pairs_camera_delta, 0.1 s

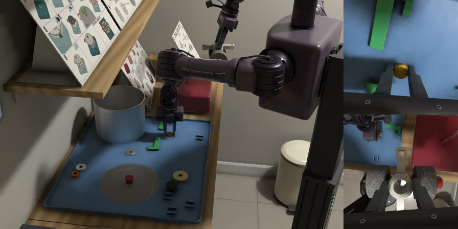R 191 -287 1707, -27 86 44, -6 -47 88, 41. L -9 78 1762, -1 85 52, 100 2 -2, 24. Base. Camera 1008, 1 -85 -52

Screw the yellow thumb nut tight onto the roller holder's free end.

R: position x=+0 y=-2 z=-2 rotation rx=+0.0 ry=-0.1 rz=+0.1 grip=-10 | L: position x=+0 y=-3 z=-2 rotation rx=+0.0 ry=-0.2 rz=-0.1 grip=-24 | base forward=+0 left=+0 turn_left=+0.0
